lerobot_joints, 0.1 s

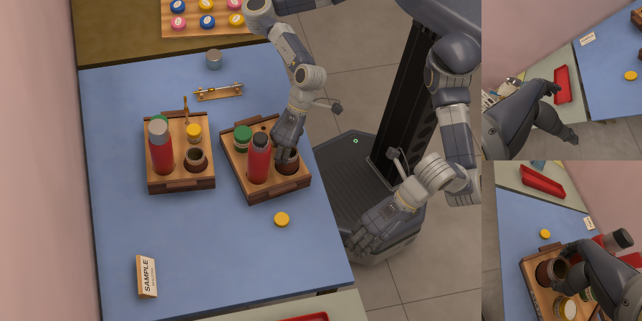R joints 9 76 -85 94 46 -74 56, 475 91 115, 0 -1 -100, 87 49 0, 46, tips 16 16 124, 24 77 125, 6 77 125, -10 43 56, -22 42 51. L joints 65 68 -33 87 56 -103 -6, 486 462 261, 0 0 -100, -100 0 0, 96, tips 15 12 123, 21 -106 124, 4 -106 125, -13 -107 122, -28 -104 102. Torso joints 541. Base. Camera 1120 920 1657, -28 -47 -84, -87 49 1
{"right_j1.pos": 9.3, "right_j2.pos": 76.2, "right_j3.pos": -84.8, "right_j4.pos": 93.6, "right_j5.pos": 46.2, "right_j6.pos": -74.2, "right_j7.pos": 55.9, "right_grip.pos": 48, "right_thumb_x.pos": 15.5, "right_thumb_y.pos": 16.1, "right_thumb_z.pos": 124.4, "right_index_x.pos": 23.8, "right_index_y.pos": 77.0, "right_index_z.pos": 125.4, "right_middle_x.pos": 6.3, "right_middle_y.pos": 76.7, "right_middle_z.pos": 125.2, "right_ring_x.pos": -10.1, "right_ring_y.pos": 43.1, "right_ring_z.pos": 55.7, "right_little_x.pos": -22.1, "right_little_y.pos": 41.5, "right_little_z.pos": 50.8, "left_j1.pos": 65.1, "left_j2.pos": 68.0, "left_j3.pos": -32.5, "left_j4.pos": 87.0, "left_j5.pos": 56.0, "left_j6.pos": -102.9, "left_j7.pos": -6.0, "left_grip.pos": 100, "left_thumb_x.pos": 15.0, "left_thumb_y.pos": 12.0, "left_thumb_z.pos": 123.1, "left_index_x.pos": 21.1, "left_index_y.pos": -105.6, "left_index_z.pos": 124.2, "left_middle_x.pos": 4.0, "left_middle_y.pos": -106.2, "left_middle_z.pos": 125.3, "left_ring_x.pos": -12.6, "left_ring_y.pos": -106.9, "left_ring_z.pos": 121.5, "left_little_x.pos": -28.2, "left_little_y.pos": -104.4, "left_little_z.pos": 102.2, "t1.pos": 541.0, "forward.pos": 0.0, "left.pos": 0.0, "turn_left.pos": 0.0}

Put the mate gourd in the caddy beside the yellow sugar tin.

{"right_j1.pos": 9.5, "right_j2.pos": 74.7, "right_j3.pos": -87.1, "right_j4.pos": 92.9, "right_j5.pos": 44.3, "right_j6.pos": -71.9, "right_j7.pos": 56.8, "right_grip.pos": 32, "right_thumb_x.pos": 18.3, "right_thumb_y.pos": 49.0, "right_thumb_z.pos": 115.2, "right_index_x.pos": 21.8, "right_index_y.pos": 58.7, "right_index_z.pos": 121.6, "right_middle_x.pos": 6.1, "right_middle_y.pos": 59.5, "right_middle_z.pos": 120.2, "right_ring_x.pos": -10.2, "right_ring_y.pos": 43.3, "right_ring_z.pos": 55.6, "right_little_x.pos": -21.7, "right_little_y.pos": 41.5, "right_little_z.pos": 50.7, "left_j1.pos": 65.2, "left_j2.pos": 68.0, "left_j3.pos": -32.5, "left_j4.pos": 87.1, "left_j5.pos": 55.9, "left_j6.pos": -102.9, "left_j7.pos": -6.0, "left_grip.pos": 100, "left_thumb_x.pos": 15.0, "left_thumb_y.pos": 12.0, "left_thumb_z.pos": 123.1, "left_index_x.pos": 21.1, "left_index_y.pos": -105.6, "left_index_z.pos": 124.2, "left_middle_x.pos": 4.0, "left_middle_y.pos": -106.2, "left_middle_z.pos": 125.3, "left_ring_x.pos": -12.6, "left_ring_y.pos": -106.9, "left_ring_z.pos": 121.5, "left_little_x.pos": -28.2, "left_little_y.pos": -104.4, "left_little_z.pos": 102.2, "t1.pos": 541.3, "forward.pos": 0.0, "left.pos": 0.0, "turn_left.pos": 0.0}
